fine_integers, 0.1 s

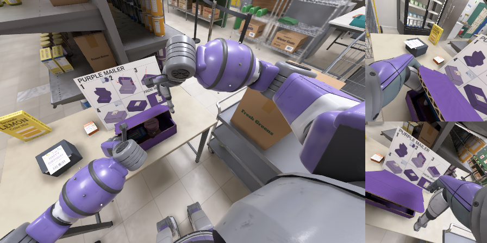R 435 -104 1071, -6 2 -100, 99 8 -6, 96, tips 15 -11 123, 21 104 125, 4 104 125, -13 105 122. L 433 123 936, 73 -20 -65, -12 -98 16, 0, tips 16 -38 124, 22 -52 125, 5 -51 125, -12 -47 120. Base. Camera 91 -28 1409, 54 -23 -81, -39 -92 0
43504,-10398,107105,-20914,-22669,427,9600,1487,-1075,12344,2096,10398,12482,385,10412,12540,-1275,10519,12178,43325,12339,93588,26902,-707,12019,0,1582,-3785,12406,2241,-5245,12522,469,-5107,12517,-1210,-4685,12032,0,0,0

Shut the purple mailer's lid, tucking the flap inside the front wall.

42708,-8578,105217,-20832,-22934,545,9541,1490,-1092,12338,2091,10431,12492,379,10417,12536,-1266,10439,12172,43320,12220,93508,26845,-772,11913,0,1521,-5811,11600,2055,-4152,12062,492,-4541,12197,-1154,-4370,11870,0,3,0
